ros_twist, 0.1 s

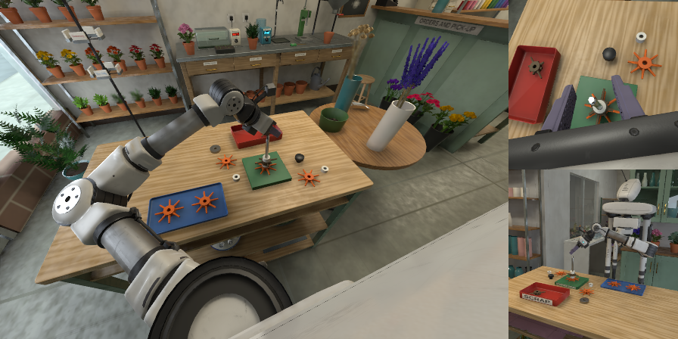R 677 -256 216, 22 -67 -71, -95 -31 0, 48. Base. Camera 243 -28 559, 62 -24 -75, -36 -93 0

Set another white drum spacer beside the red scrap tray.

twist: {linear: {x: 0.008, y: 0.006, z: 0.002}, angular: {x: 0.00, y: 0.00, z: 0.00}}
gripper: {position: 0.048}
cmd_vel: {linear: {x: 0.000, y: 0.000}, angular: {z: 0.00}}
